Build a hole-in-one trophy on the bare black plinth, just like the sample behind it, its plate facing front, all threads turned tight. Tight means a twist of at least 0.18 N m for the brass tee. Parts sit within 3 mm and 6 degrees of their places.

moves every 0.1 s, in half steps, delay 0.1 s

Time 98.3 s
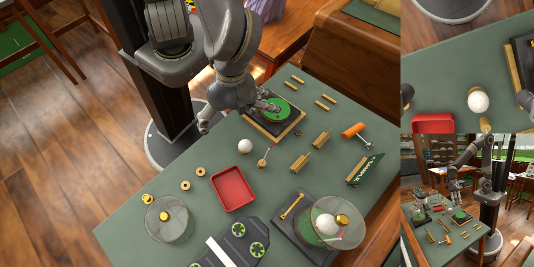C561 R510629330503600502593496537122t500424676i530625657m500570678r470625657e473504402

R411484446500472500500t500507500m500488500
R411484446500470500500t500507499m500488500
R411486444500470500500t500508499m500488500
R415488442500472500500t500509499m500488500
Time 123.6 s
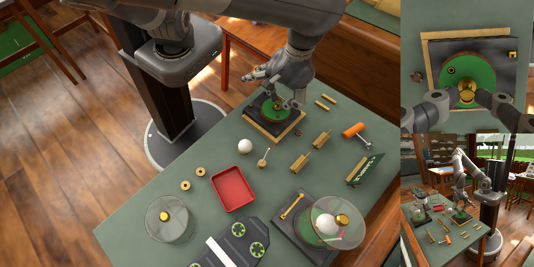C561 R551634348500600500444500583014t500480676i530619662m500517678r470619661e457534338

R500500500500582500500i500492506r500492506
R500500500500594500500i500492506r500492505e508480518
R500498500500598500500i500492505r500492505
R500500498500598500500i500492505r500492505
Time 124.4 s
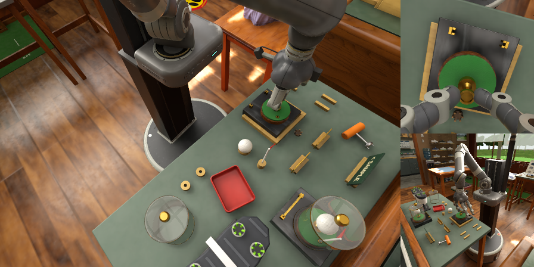C561 R551634348499600500574501567014t500480676i530603673m500517678r470601674e462524349

R500498500500602500500i500496502r500496502
R500500500500604498500i500496502r500497501e511474536
R498500500500606498500
R498500500500606500500
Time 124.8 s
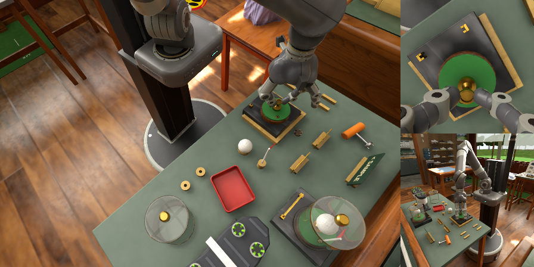C561 R551634348500600500600500492014t500480676i530598675m500517678r470595676e465517359

R500500502500606500500i500498501e523474545
R500500500500608500500
R500500500500612500500
R500498502500612500500e521482548
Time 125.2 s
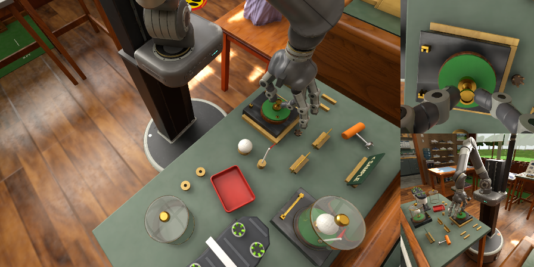C561 R551634348499600500569501427014t500480676i530596676m500517678r470594676e469513366

R500498502500608498500
R498500500500606498500
R500500500500604500500
R500500500500602500500e515492524
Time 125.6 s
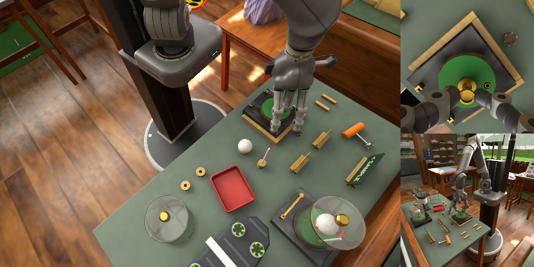C561 R551634348500600500480500402014t500480676i530596676m500517678r470594676e476509379

R500500500500600500500
R500500502500600500500
R502500500498600500500
R500500500498598500500e508498514
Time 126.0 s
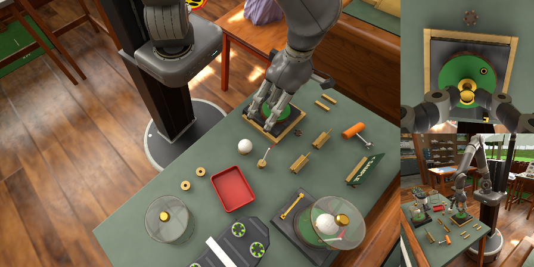C561 R551634348500600501422501438014t500480676i530596676m500517678r470594676e478508382

R500500500500598500500
R502500500500598500500
R502500500500592500500
R500500500500584500500
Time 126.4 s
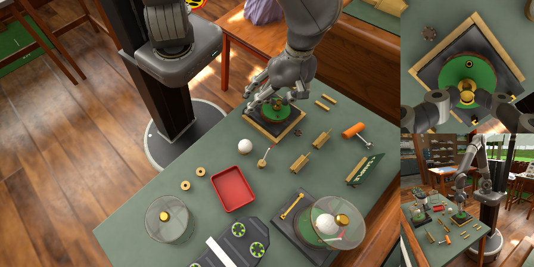C561 R551634348500600500402500519014t500480676i530596676m500517678r470594676e480507386

R500500500500562500500
R500500500500528500500
hold
hold
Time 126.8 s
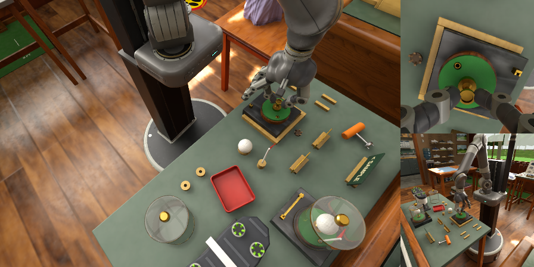C561 R551634348500600500415500553014t500480676i530596676m500517678r470594676e481507387

Rt500507497i500499500m500489496
Rt500502499m500496499
Rt500499500i500501500m500501500
Rt500498500i500501500m500502500
Rt500497500m500503500
Rt500496500m500504500
Rt500495500i500514492m500505500r500514493
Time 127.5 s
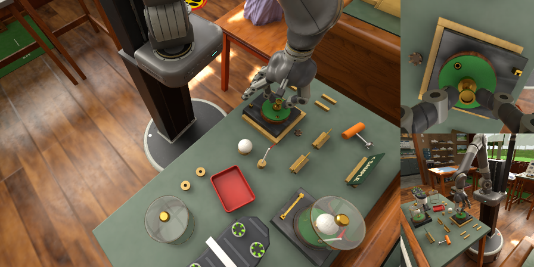C561 R551634348500600500415500553019t500478676i530596676m500520678r470594676e481507387

Rt500497500i500521487r500517491
Ri500520487m500502500r500517490
Ri500515489r500516489
R500498500500494500500i500510492r500514490
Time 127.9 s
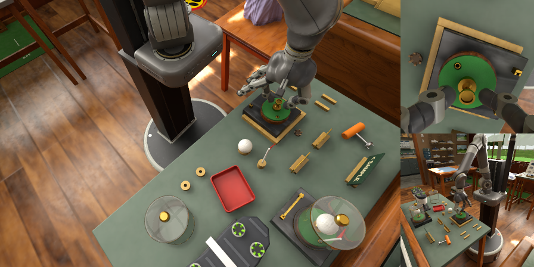C561 R551634348500600500415500553027t500474676i530615665m500524678r470611667e481507387

R500498500500466500500i500507494r500511492e494500494
R500500500500434500500r500506495
R500500498500414500500i500502498
R502500500500406500500
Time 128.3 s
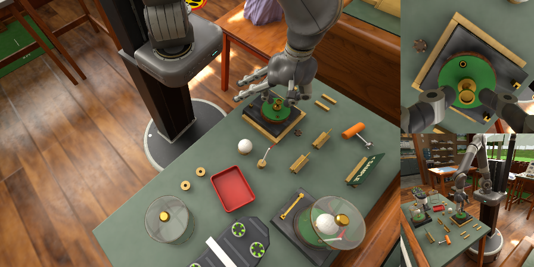C561 R551634348500600500402500520027t500474676i530623658m500524678r470624658e480507386

R500500502500404500500i500501499r500502498e490502488
R500500500500402500500
R500500498500402500500r500503497
R500500500500400500500e488504482
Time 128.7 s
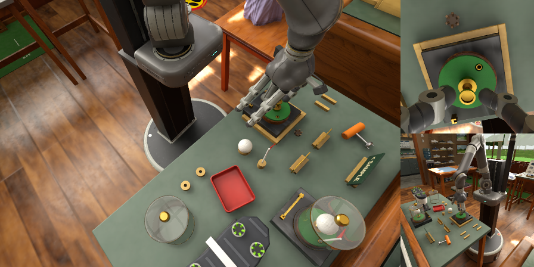C561 R551634348500600500415500447027t500474676i530624657m500524678r470622659e478507383

R500500502500398500500
R498500500500398500500r500504497
R500500500502398500500e481508470
R500500500502396500500r500502498
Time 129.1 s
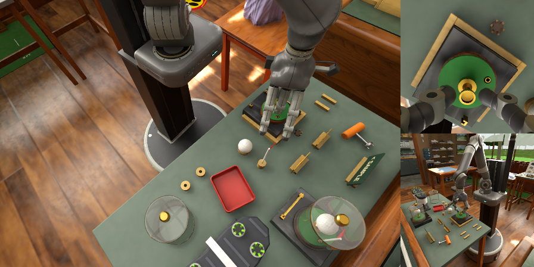C561 R551634349500600500479500402027t500474676i530624657m500524678r470624658e476508379

R500498498500396500500e477514459
R500498502500392500500
R500500500500390500500
R498502500500390500500e473524447
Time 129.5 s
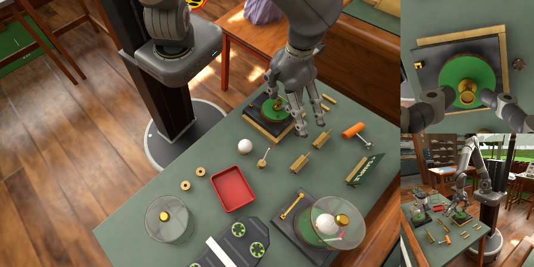C561 R551634349500600500559500419027t500474676i530624657m500524678r470625657e471511370

R500500500500392500500
R500500500500394500500
R500500500500394502500e481530450
R500500500500396502500
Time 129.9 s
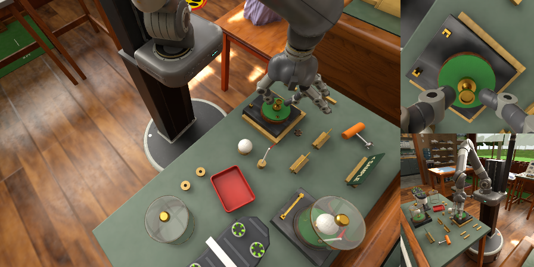C561 R551634349500600500600500501027t500474676i530624657m500524678r470625657e464519356

R500500498500398500500
R500500500500398500500
R500500502500398500500e489530462
R500500500500400502500
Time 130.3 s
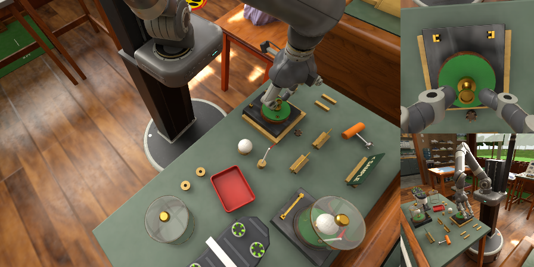C561 R551634349500600500568500573027t500474676i530624657m500524678r470625657e460525347

R500500500500402500500
R500500500500402500500
R500500500498402500500e493526474
R502500500498402500500
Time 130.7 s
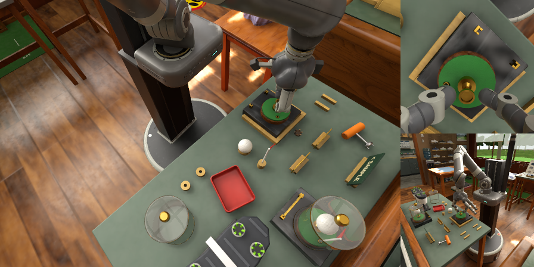C561 R551634348500600500507500600027t500474676i530624657m500524678r470625657e459529343

R500500500500408500500
R500500500500418500500t500501500m500498500
R500500500500446500500t500505500m500494500
R500500500500480502500
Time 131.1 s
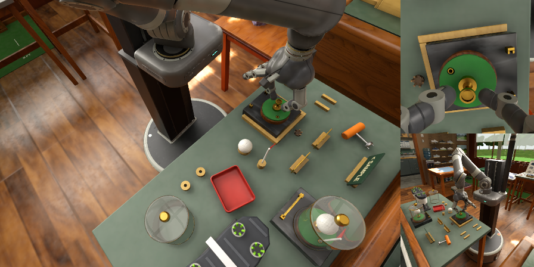C561 R551634348500600500444500583026t500474676i530624657m500523678r470625657e457534338

R500500500m500494500
Rt500505500m500494500
Rt500501500m500499499
Rt500503499i500499501m500494498r500499501
Rt500506497i500496504m500489495r500494505
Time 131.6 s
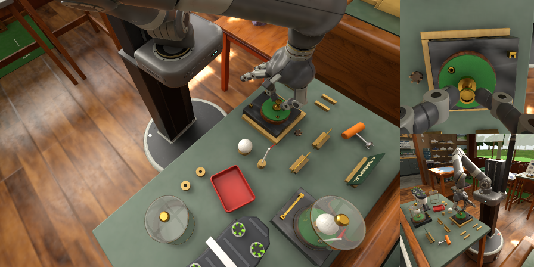C561 R551634348500600500441500580016t500479676i530624657m500519678r470625657e458534338

Rt500509497i500493506m500484494r500493506
R500500500500524500500i500492506r500493506
R500500500500558500500t500509497i500492506r500492506e500492508
R500498500500582500500i500492506r500492506
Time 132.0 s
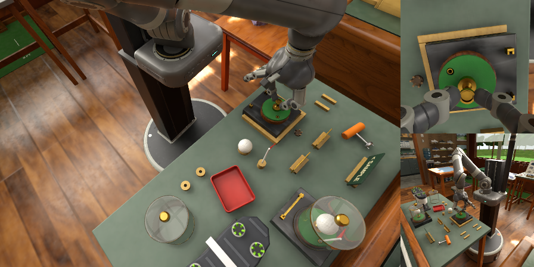C561 R551634349500600500459500591014t500480675i530616663m500517678r470617664e458533339

R500498500500592500500i500492505r500492506
R500500500500596500500i500492505r500492505e506480520
R500500500500598500500i500492505r500492505
R500500500500598500500i500492505r500493504
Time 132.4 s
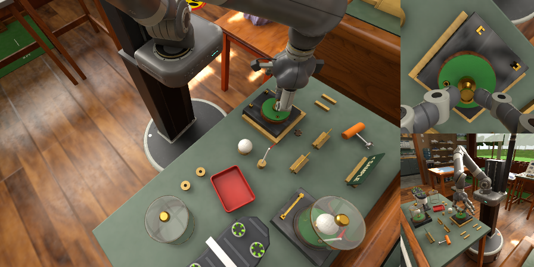C561 R551634348499600500523500597014t500480675i530608669m500517678r470608670e459530343

R500498500500600500500i500492505r500493504e507476526
R500498500500602500500i500491504r500494503
R500500500500602500500i500493504
R500500502500602500500i500495502r500496502e511474534
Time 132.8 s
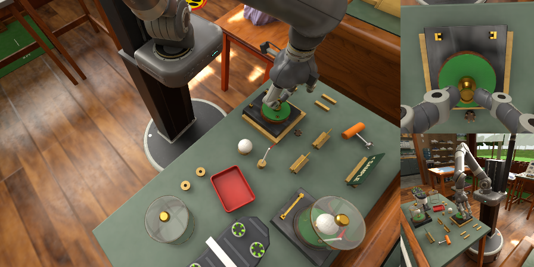C561 R551634348499600500590501544014t500480676i530597675m500517678r470600674e462522351

R500500502500604500500
R498500500500606500500r500496501
R500498502500606500500e517472546
R500500502500606498500
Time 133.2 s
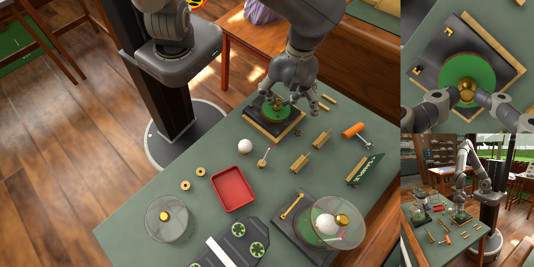C561 R551634348499600500593501464014t500480676i530595676m500517678r470595676e466516361

R500500500500608500500e521474548
R500498502500610500500
R500500500500610500500e523480549
R500500502500610500500
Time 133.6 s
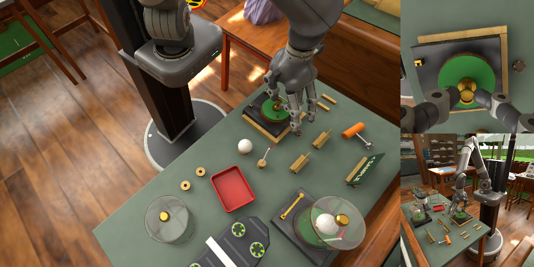C561 R551634348500600500544500410014t500480676i530595676m500517678r470595676e470512369

R500500502500606500500e521486538
R500500502500604500500
R500500502500602500500
R500500502500602500500e513492524
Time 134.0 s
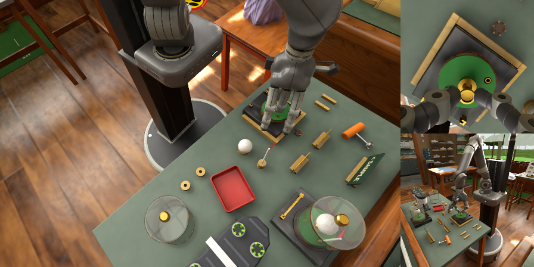C561 R551634348500600500454500411014t500480675i530595676m500517678r470595676e476508380

R500500502498600500500
R500500500498600500500
R502500502500598500500
R500500500500596500500e504500508
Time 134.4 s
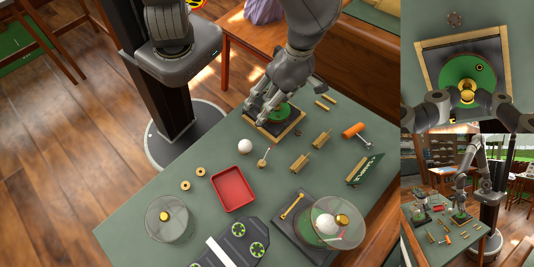C561 R551634348500600500408500461014t500480675i530595676m500517678r470595676e478507384

R500500500500596500500
R502500500500594500500
R502500500500586500500
R500500500500566500500
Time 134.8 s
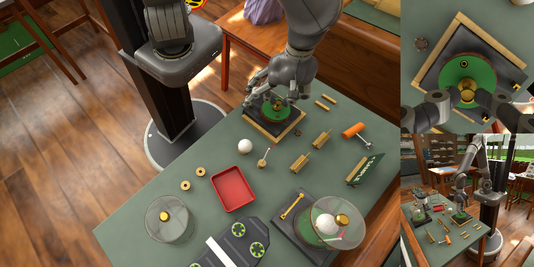C561 R551634348500600500408500540014t500480675i530595676m500517678r470595676e480507386

R500500500498532500500
hold
hold
Rt500507498m500488496
Rt500502499m500495498
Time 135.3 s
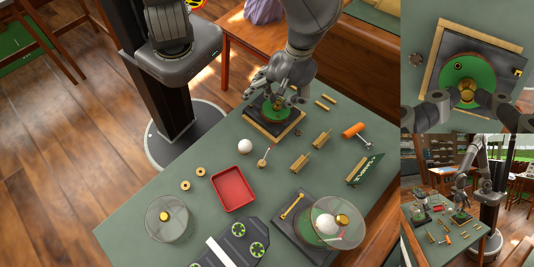C561 R551634348500600499415500553014t500480675i530595676m500517678r470595676e481507387

Rt500499500m500501500
Rt500498500m500502500
Rt500497500m500503500
Rt500496500m500504500
Rt500495500i500513493m500505500r500513494
Rt500497500i500520489m500503500r500517491
Rr500520488
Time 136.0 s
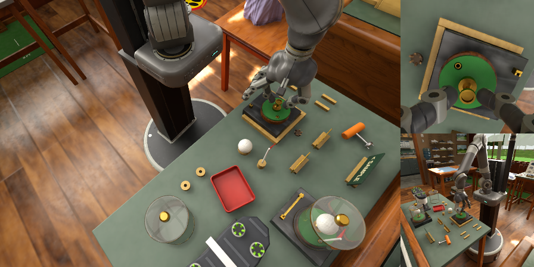C561 R551634348500600499415500552023t500476676i530597675m500522678r470597675e481507387

Ri500515490r500516489
R500500500500496500500i500512491r500513490
R500500500500468500500i500510492r500509493
R500500500502436500500e492500490
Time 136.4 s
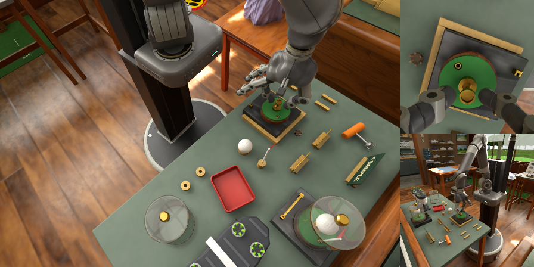C561 R551634348500600499412500548026t500474676i530620661m500524678r470620660e480507387

R500500500502418500500
R500500500500408500500r500501499
R500500502500402500500e490502490
R500500500500402500500
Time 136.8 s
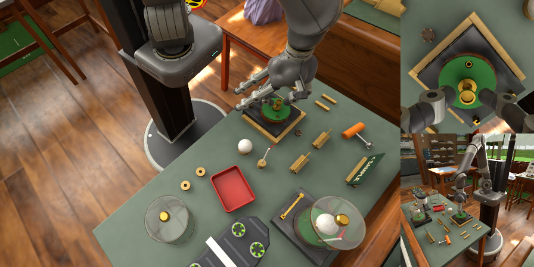C561 R551634349500600499401500484026t500474676i530624657m500524678r470624657e479507384

R500500498500402500500
R500498500500400500500e488502482
R500500502502400500500
R498500500502400500500
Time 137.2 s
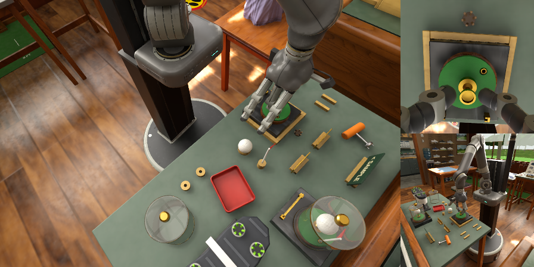C561 R551634349500600499434500425026t500474676i530624657m500524678r470624657e477508382

R500500500500398500500e483508472
R500500500500396500500
R500500500500394500500
R500500500500392500500e475518455
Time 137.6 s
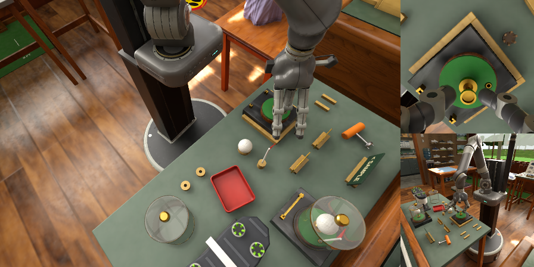C561 R551634348500600500518500402026t500474676i530624657m500524678r470624657e472510373

R500500500500390500500
R498500498500390500500
R500500500500392502500e475526447
R500500502500394502500
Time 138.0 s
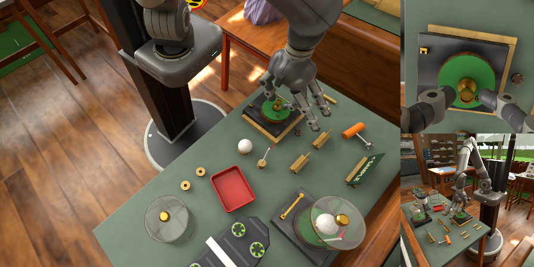C561 R551634348500600500581500441026t500474676i530624657m500524678r470624657e468514365

R500500498500394500500
R500500500500396500500
R500500502500398500500e485530456
R500500500500398502500
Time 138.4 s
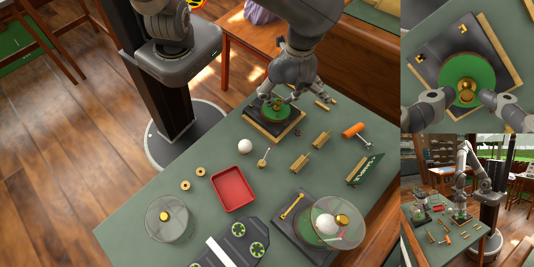C561 R551634349500600500596500529026t500474676i530624657m500524678r470624657e462522352

R498502498500398500500
R500502500498398500500
R500500500498400500500e491528470
R500500500500402500500
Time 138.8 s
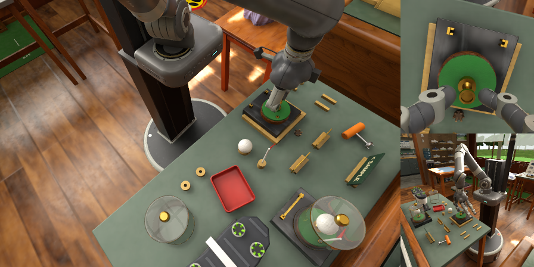C561 R551634348501600500554500584026t500474676i530624657m500524678r470624657e460526346

R500500500500404500500
R500500500500404500500
R500500502500408502500e497522478
R502500500498416500500t500501500m500498500
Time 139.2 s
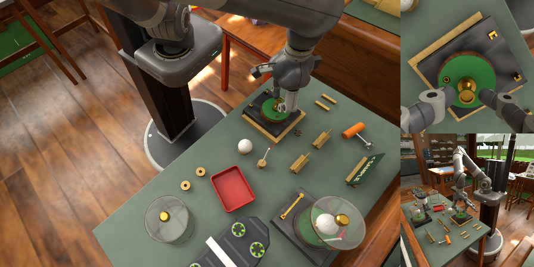C561 R551634348501600500472500596026t500474676i530624657m500524678r470624657e457533339

R502500500498442500500t500505500m500494500
R500500500500478500500
R500500500t500505500m500494500
Rt500505500m500494499
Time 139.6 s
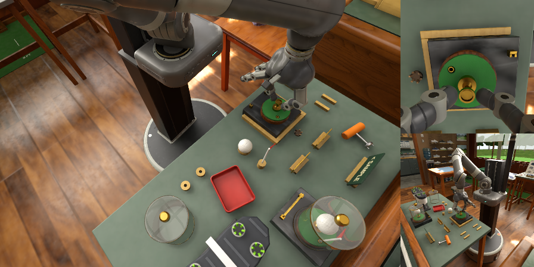C561 R551634348501600500440500580018t500478676i530624657m500519679r470624657e457535338

Rt500501500m500498499
Rt500503498i500498501m500493497r500498502
Rt500507497i500494505m500488495r500493506
Rt500510496i500493506m500484494
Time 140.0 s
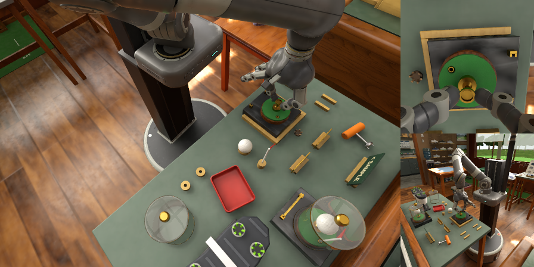C561 R551634349501600500441500581015t500479676i530622659m500518678r470623659e457535338

R500500500500520500500t500509497i500492506r500492506
R500500500500554500500i500492506r500492506
R500498500500580500500i500492506r500492506e506486514
R500498500500592500500i500492505r500492505
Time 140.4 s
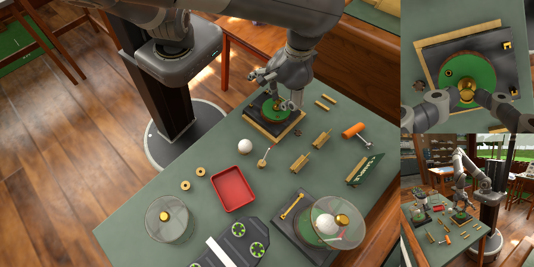C561 R551634349501600500466500594014t500480675i530614665m500517678r470614665e457533339

R498500498500596500500i500492505m500486495r500492505
R500500500500598500500i500492505r500492505
R500500500500598500500i500492505r500492505e507478522
R498498500500596500500i500492505r500492505
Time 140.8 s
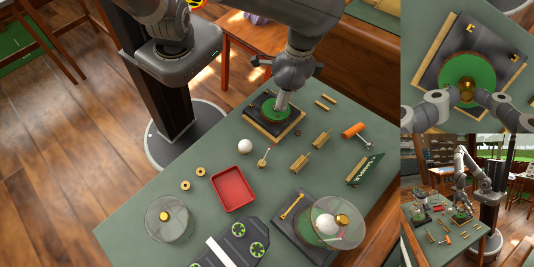C561 R551634348500600499548501588014t500480675i530604672m500517678r470604672e460527345

R498500500500598500500
R500500502500600500500
R500498500500600500500e511474534
R500500500500602498500
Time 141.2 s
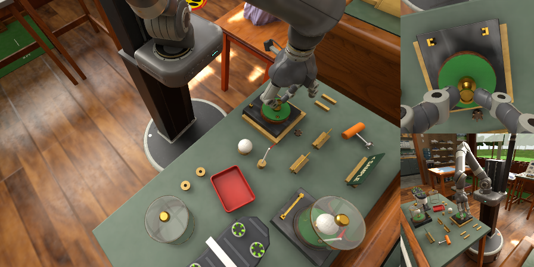C561 R551634348499600499592501538014t500480675i530598675m500517678r470598675e462522351

R500500502500606498500
R500498502500606500500
R500500502502606500500e521476540
R500500502502608500500
